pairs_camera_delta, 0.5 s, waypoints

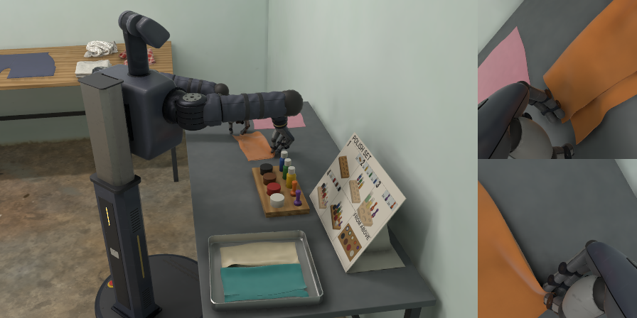R 159 -36 2134, -35 89 30, 73 6 68, 0, tips 17 33 124, 24 45 124, 6 43 124, -10 43 56, -22 42 51. L -8 -130 2306, -17 82 55, -96 -2 -26, 36, tips 15 -21 125, 23 -71 125, 7 -73 125, -10 -41 66, -21 -39 59. Base. Camera 1070, -1 -86 -50

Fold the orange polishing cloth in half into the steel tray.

R: position x=+0 y=+0 z=+0 thumb thumb_x=+0 thumb_y=+17 thumb_z=-6 index index_x=-4 index_y=-7 index_z=-3 middle middle_x=-1 middle_y=-6 middle_z=-4 ring ring_x=+0 ring_y=+0 ring_z=+0 little little_x=+0 little_y=+0 little_z=+0 | L: position x=-14 y=+3 z=-2 rotation rx=-0.1 ry=-0.2 rz=+0.3 grip=+1 thumb thumb_x=+0 thumb_y=+0 thumb_z=+0 index index_x=+1 index_y=-1 index_z=+1 middle middle_x=+0 middle_y=+0 middle_z=+0 ring ring_x=+0 ring_y=+0 ring_z=+0 little little_x=+0 little_y=+0 little_z=+0 | base forward=+0 left=+0 turn_left=+0.0
